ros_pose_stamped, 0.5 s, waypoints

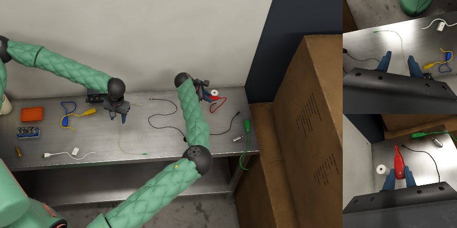R 1068 -248 130, 41 -56 -72, -81 -59 0, 25. L 668 33 218, -14 -3 -99, -24 97 0, 46. Camera 71 -615 1624, 46 27 -85, 53 -85 2
right_pose: {position: {x: 1.0676, y: -0.2480, z: 0.1303}, orientation: {x: 0.829, y: -0.418, z: 0.332, w: 0.170}}
right_gripper: {position: 0.0245}
left_pose: {position: {x: 0.6682, y: 0.0334, z: 0.2184}, orientation: {x: 0.122, y: -0.990, z: 0.009, w: 0.069}}
left_gripper: {position: 0.0457}

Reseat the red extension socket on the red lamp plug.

right_pose: {position: {x: 1.0291, y: -0.3043, z: 0.0455}, orientation: {x: 0.758, y: -0.537, z: 0.301, w: 0.215}}
right_gripper: {position: 0.0003}
left_pose: {position: {x: 0.6673, y: 0.0330, z: 0.2193}, orientation: {x: 0.122, y: -0.990, z: 0.009, w: 0.068}}
